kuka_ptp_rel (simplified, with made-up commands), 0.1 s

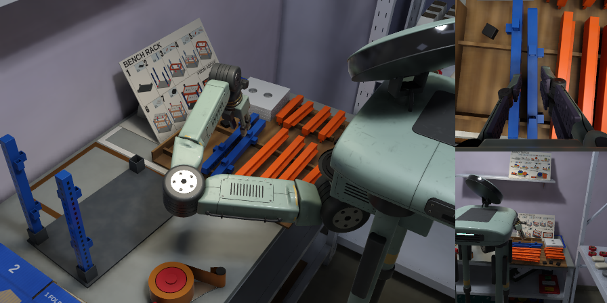R joints -39 92 72 115 77 82 8, 645 -227 137, 4 -40 -91, -100 -9 -1, 30. Torso joints 617. Base. Camera 2 837 1043, 42 -65 -63, -83 -55 2

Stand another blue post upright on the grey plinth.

PTP_REL {A1 0.01, A2 0.08, A3 -0.06, A4 0.18, A5 -0.05, A6 -0.01, A7 -0.22}
